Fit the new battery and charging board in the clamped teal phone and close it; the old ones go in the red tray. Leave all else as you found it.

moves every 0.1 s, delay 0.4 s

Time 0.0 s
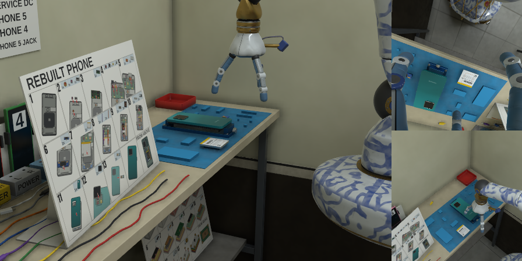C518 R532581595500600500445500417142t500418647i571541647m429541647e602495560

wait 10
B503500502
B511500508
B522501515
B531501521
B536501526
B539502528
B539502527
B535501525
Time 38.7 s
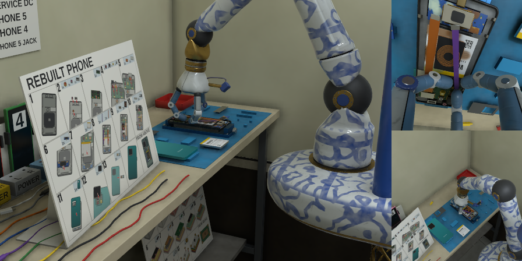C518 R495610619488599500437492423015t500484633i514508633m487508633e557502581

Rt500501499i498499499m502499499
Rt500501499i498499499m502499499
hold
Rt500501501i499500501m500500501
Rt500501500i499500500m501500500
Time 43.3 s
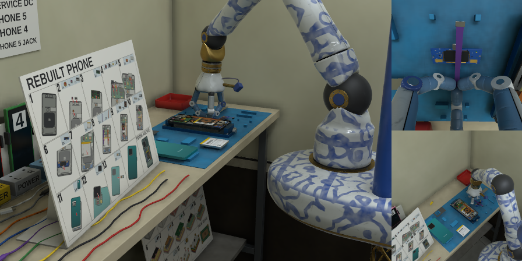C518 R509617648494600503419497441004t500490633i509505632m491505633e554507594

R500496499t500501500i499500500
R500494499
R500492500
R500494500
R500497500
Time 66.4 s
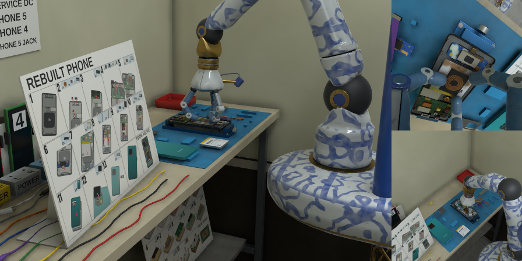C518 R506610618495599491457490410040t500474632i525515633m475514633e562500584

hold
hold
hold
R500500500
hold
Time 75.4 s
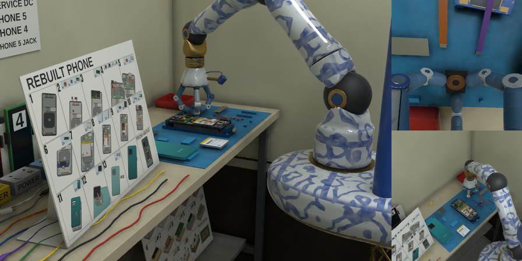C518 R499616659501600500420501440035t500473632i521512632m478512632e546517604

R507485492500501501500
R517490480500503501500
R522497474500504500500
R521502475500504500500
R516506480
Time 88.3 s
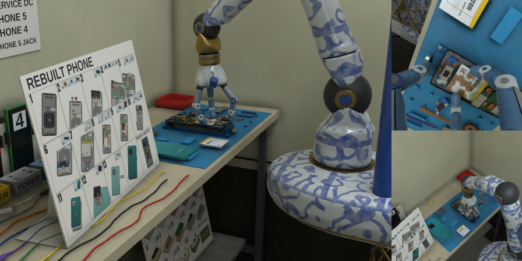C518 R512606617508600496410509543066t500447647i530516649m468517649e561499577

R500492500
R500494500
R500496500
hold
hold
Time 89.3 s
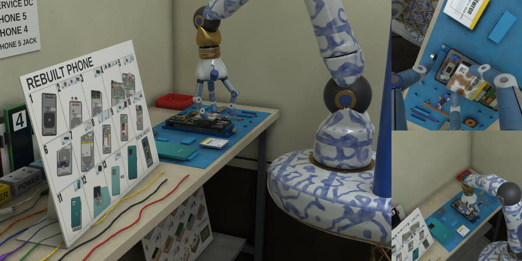C518 R512601617508600496410509543064t500447647i531514649m469515649e563498577

R488498537501499501500
R486498543501499502500
R486499547
R485500548502500502500
R485501548502499502500
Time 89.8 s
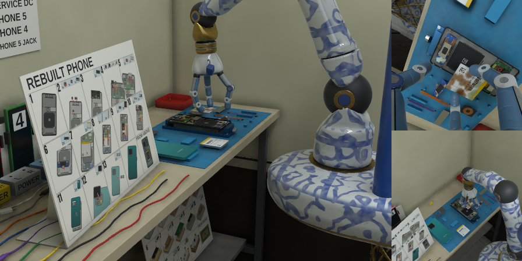C518 R509599627508600496410508543064t500447647i531514649m469514649e560500580

R485501547502499502500
R485502547502499503500
R485502548
R486503548502500502500
R486505546502500502500
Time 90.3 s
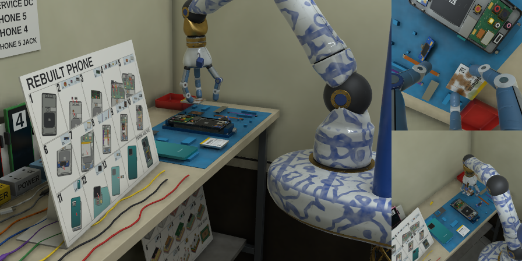C518 R502599653505600498409506542064t500447647i531514649m469514649e549509593

R487506540502499502500
R489507534502499502500
R492508524
R495508516
R497505508
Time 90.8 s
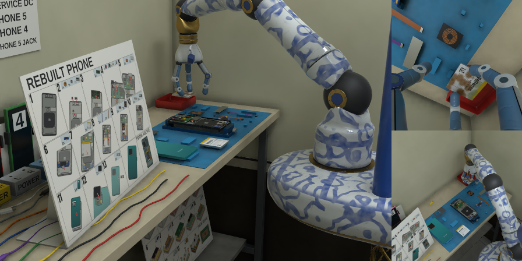C518 R494601678503600500409502541064t500447647i531514649m469514649e541526611

hold
R500500500501500501500
hold
hold
hold
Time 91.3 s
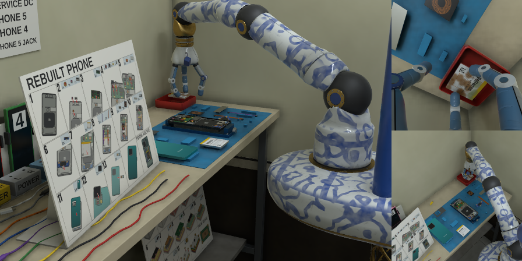C518 R491604687502600501408501540064t500447647i531514649m469514649e539541621

hold
R500505499500501501500
R500510498501502502500
R501513498
R501514499
R500512500
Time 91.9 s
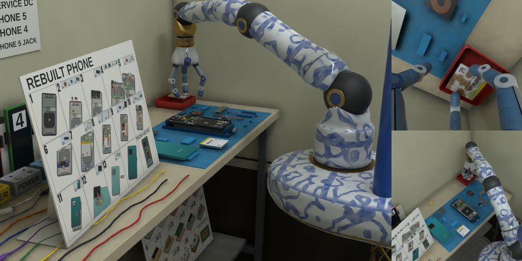C518 R492604687501600502409500540064t500447647i531514649m469514649e539540620

R500508500
R500503499
hold
R500500500
hold
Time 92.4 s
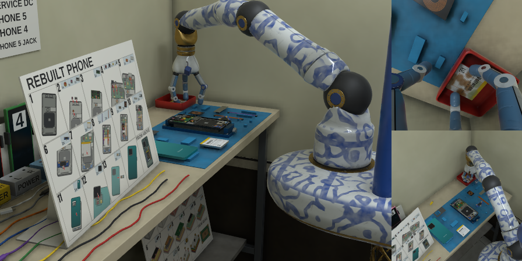C518 R492611687499600503409498542064t500447647i531513649m469514649e539539619

Ri506504500m493504500
Ri511506500m489507500
Ri513508500m487508500
Ri507505499m494504499
Ri500502499m501501498
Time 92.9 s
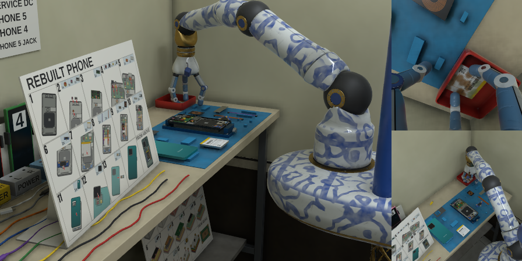C518 R492612687499600503409498542064t500447647i531513649m469514649e539539619

Ri497500498m504499497
Ri495499498m506498497
Ri496499499m503499499
Ri499500500m500501500
Ri501501501
Ri502502500
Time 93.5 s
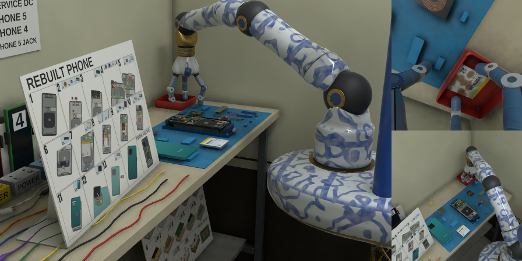C518 R492612687499600503409498542076t500447647i537520648m462520648e539539619

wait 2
R500497500
R500493500
R500489500
R500485500
R500484500
R501485500
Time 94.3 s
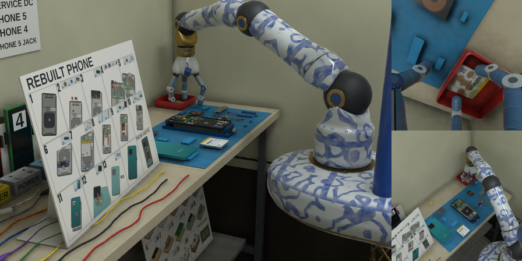C518 R492611687499600503409498542074t500447647i536521647m465520647e539539619

R500490500
hold
hold
hold
R503497493500496500500t500503500i500500497m499500497
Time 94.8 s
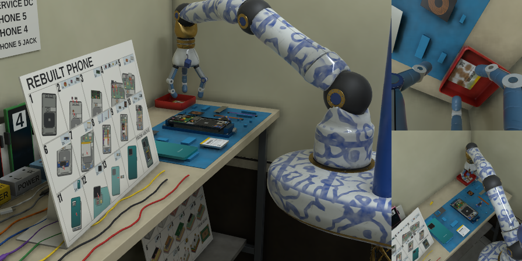C518 R492604687499600503409498542074t500447647i536521647m465520647e539537619

R506494486500491500500t500508500i495497490m504498490
R509493479500487500500t500512496i492495487m508496487
R511495476499484500500t500512492i491495489m509495489
R512496474499483499500t500511489i491495494m509495494
R511497473500483499500t500512489i491495498m509495498e509476479
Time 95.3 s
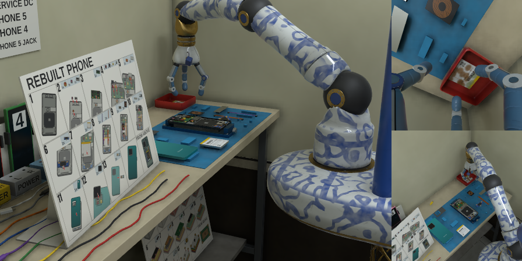C518 R492603685499600503408498538072t500449647i535520645m465520645e540535618

R511498473500482499500t500510493i495497499m505497499
R512498473499482499500t500508497i496497500m504497500
R512498474499483499500t500505499i496498500m504498500
R511499473499483499500t500506499m503498500
R511500473500482499500t500504500i499500500m500500499
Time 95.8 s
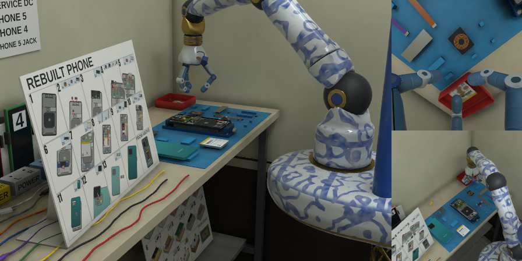C518 R498601671498600503400498509039t500468634i522513633m478513633e545520607

R511500474500482500500t500506498i495497497m505497497
R511500474499483500500t500501500i499500500m501500500
R511501474499483499500t500501499i497498498m502499499
R512501474499482499500t500507497i491495495m509495495
R511501473499482499500t500501500i499499500m501499500
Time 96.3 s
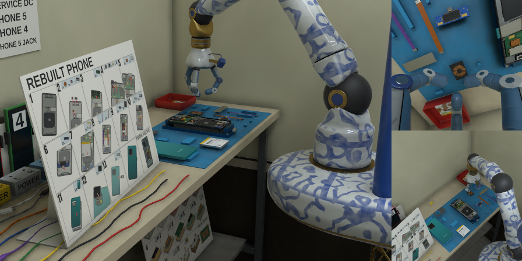C518 R504600657499600502403499475027t500477633i518510633m482510632e553510598

R512501474500483499500t500500501i503502502m497501502
R511502474500483499500
R511503473499483499500
R511503473499482500500i502501501
R512504474499482500500t500500501
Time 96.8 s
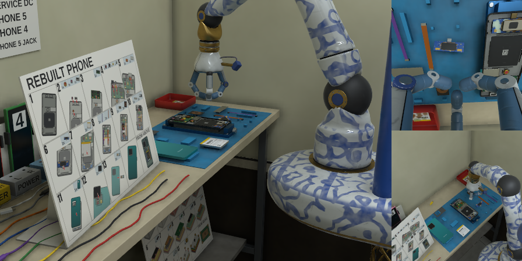C518 R509601642499600501417500445014t500482631i512507630m488507629e561503590

R511505474500483499500
R511507475500483499500
R510508476499484499500
R507509483499489500500
R504509491499494500500
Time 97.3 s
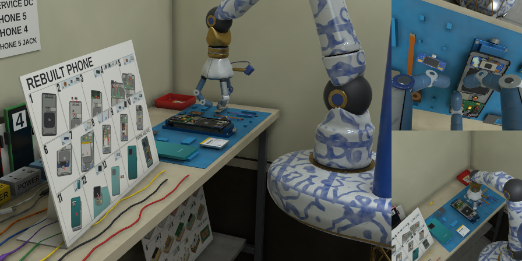C518 R515603628499600501439500421023t500480632i517510632m483510632e568498583

R502506496
hold
R500499500500500500500
hold
R500500500
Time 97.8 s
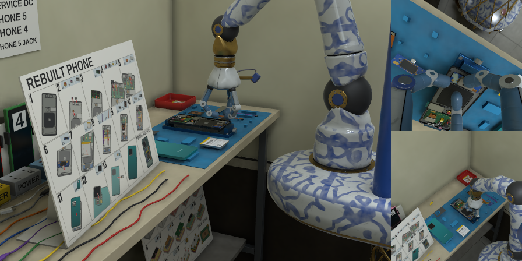C518 R519608619499600500457500410023t500480633i517510632m483510632e572497579

hold
R500502500
R500505501
R500506501500500499500
R500504501
R500502500
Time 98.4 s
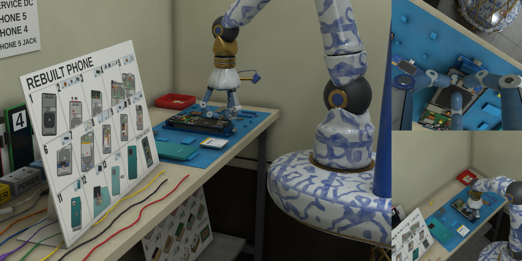C518 R519608619499600500457500410023t500480633i517510632m483510632e572497579

R500501500
hold
hold
hold
Rt500505500i496498500m504498500
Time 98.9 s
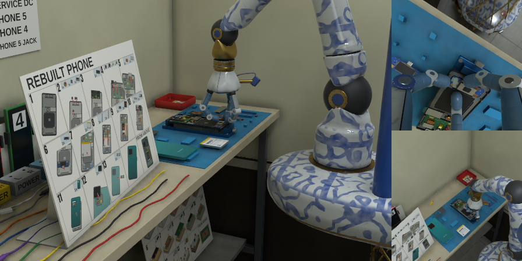C518 R519610619500600500457500410023t500480633i517510632m483510632e570497580

hold
Rt500505500i496497500m504498500
Rt500500499i500499500m501500500
Rt500502498i497498498m503499498
Rt500504497i494497496m506497496
Rt500506497i491495494m509495494
hold
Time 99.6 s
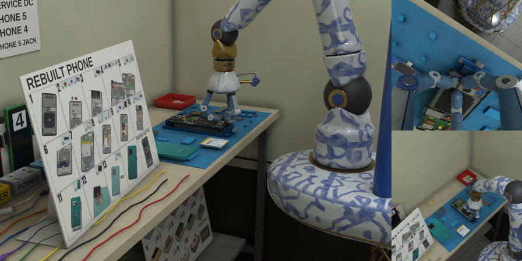C518 R519610619500600500457500410015t500485633i514508633m486508632e570497580

hold
hold
hold
hold
hold
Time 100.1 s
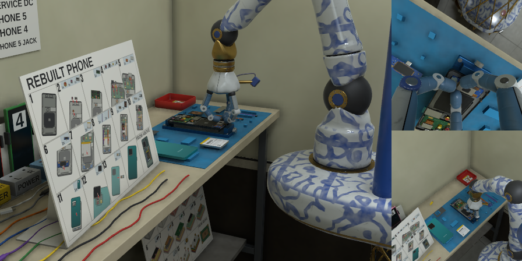C518 R519610619500600500457500410010t500491629i514506632m486506632e570497580

hold
R501498502
hold
R500498501
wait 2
R501500501
R501501501
hold
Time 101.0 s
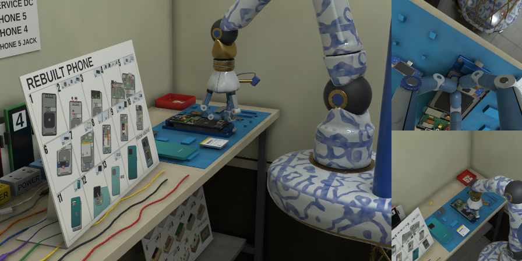C518 R519610619500600500457500410010t500491629i514505632m486506632e570497580

hold
hold
Rt500499500i493498495m508498495
Rt500495502i497501498m503501498
Rt500490503i503504500m498504500
Rt500489503i505505501m496505501
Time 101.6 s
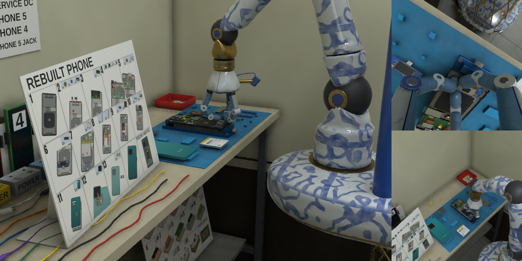C518 R519610619500600500457500410010t500491629i514505632m486506632e570497580

Ri505505501m495504501
Ri503503501
Ri501501500m499501500
hold
R500497500
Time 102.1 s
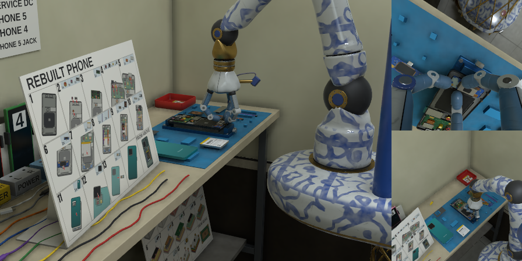C518 R519610619500600500457500410021t500481632i516509632m484510632e570497580

R499492499
R498490496
R497491492
R497496491
R497502494
R498504497
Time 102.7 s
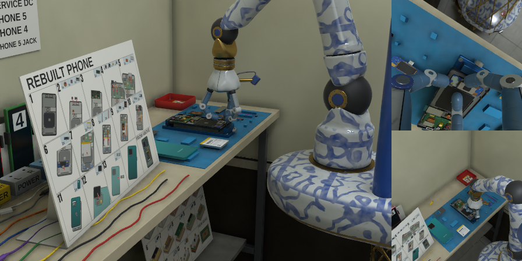C518 R519609619500600500457500410026t500478632i518511632m482511633e571497580

hold
hold
hold
R500504500
R501507500501499501500
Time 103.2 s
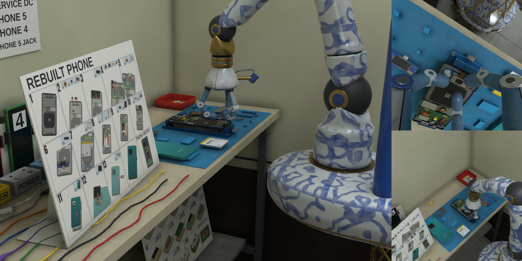C518 R517607616500600500457500410026t500478632i518511632m482511632e571496578

R501507500
R500504500
R500502500
hold
hold
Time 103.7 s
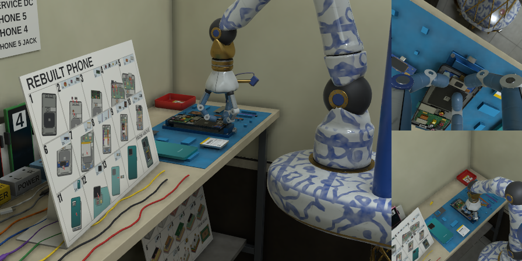C518 R517609616499600501458501409026t500478632i518511632m482511632e571497579

hold
Rt500505500i496497500m504497500
hold
Rt500505500m504497500
Rt500504500i496498500m504497500
Rt500499500i499500500m501500500
Rt500500499i497499498m503499498
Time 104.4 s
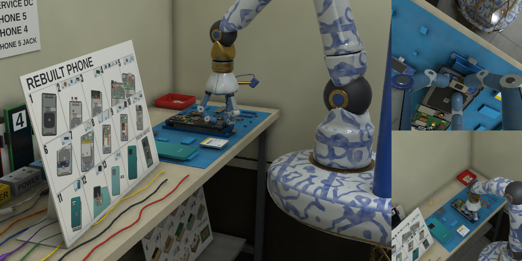C518 R517610615499600501458501409025t500479632i518510632m482511632e570497579

hold
Rt500502499i497498498m503498498
R500499500
R500497500
R499493500i497499499
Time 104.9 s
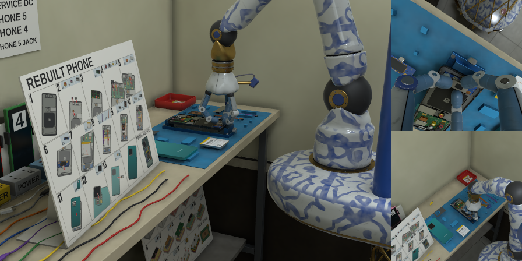C518 R517610616499600501458501409016t500483632i514508633m486508633e570497579

R498488501m504499498
R491486504
R481487509
R476495511499501499500
R477505510
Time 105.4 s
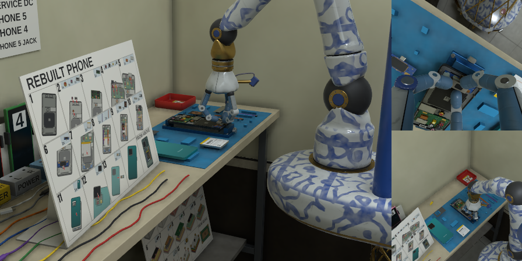C518 R517609615499600501458501409015t500484632i513507632m486507633e571497578

R482512508
R490512504i496500498
R497508501
R500504500
hold
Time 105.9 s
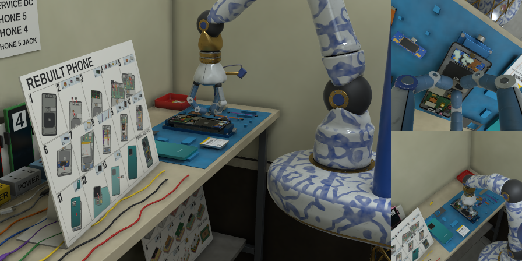C518 R508605620500600500457500410015t500484632i514507632m486507633e566499582

hold
R500499500
hold
hold
R500502500501500500500
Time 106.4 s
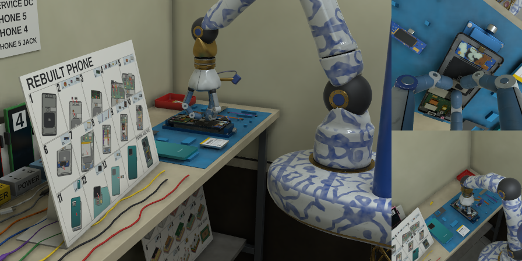C518 R506609621500600500457500410015t500485632i513507632m486508633e562500584

R500504501
R500504501
R501504500
hold
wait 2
Ri498500499m502499499
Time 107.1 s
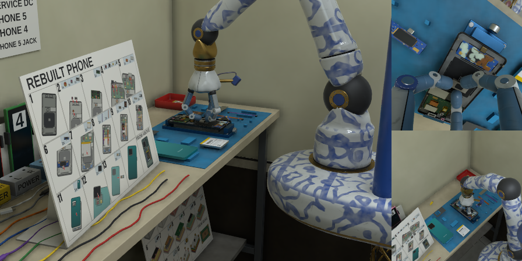C518 R506610621500600501457501410015t500485632i513507632m486507633e562501585

Rt500500501i499500500m501500500
Rt500499500i501501500m499501500
Rt500498500i502501500m498501500
Rt500497500i503502500m497502500
Rt500497500i503502500
hold
